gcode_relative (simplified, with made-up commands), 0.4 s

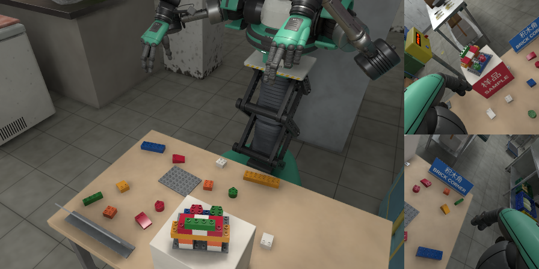R 533 -246 351, 0 0 -100, 100 0 0, 96, tips 15 -12 123, 23 106 124, 6 106 125, -10 40 66, -21 39 60. L 551 188 450, 1 0 -100, -100 0 -1, 96, tips 15 12 123, 23 -106 124, 6 -106 125, -10 -40 66, -21 -39 60. Base. Camera 1257 420 812, -65 -43 -63, -55 83 0

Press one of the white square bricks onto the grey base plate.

T2 G91 G1 X0.0 Y0.0 Z0.0 A0.0 B0.2 C0.0 S96.0
M100 (base) 17.4 -6.1 0.4
